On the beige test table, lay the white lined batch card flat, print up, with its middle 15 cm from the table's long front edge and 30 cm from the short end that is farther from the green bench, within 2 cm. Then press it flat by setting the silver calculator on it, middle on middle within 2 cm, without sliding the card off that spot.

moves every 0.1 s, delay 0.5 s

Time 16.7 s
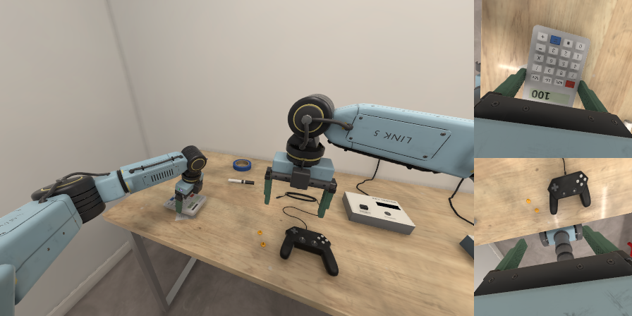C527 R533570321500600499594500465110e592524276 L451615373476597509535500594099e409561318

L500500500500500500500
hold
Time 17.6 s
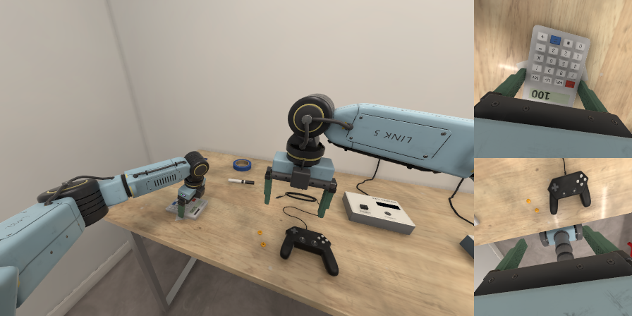C527 R533570321500600499594500465110e592524276 L451617373475597509535501594099e410563318

L500496501
L500491501
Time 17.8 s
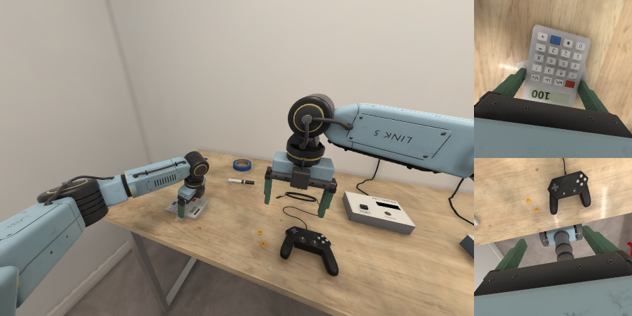C527 R533570321500600499594500465110e592524276 L451617373475597509535501594109e410563318

L500481500
L500472499
L500462494
L499457487e489479499
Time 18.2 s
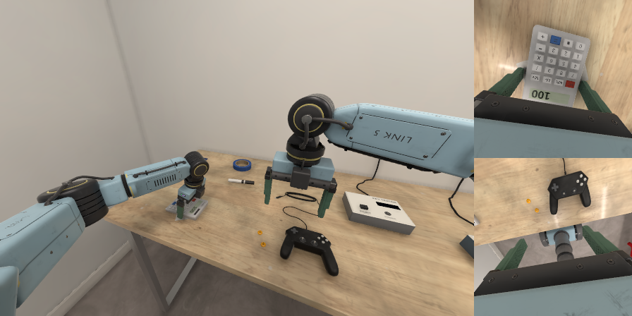C527 R533570321500600499594500465110e592524276 L451617373475597509535501594109e410562318

L498457478e484472497
L497462470500500500500e480468494
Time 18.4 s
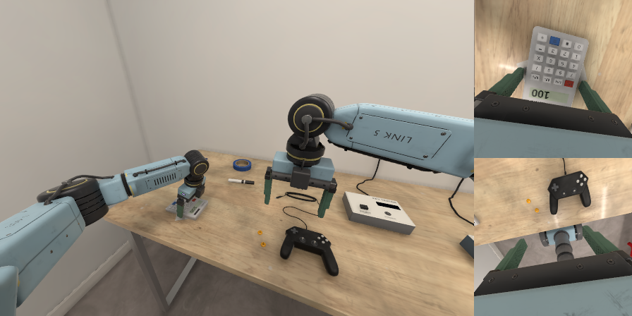C527 R533570321500600499594500465110e592524276 L451615373475597509535501594109e410561318

L497468468e482471493
L498474470e484477492
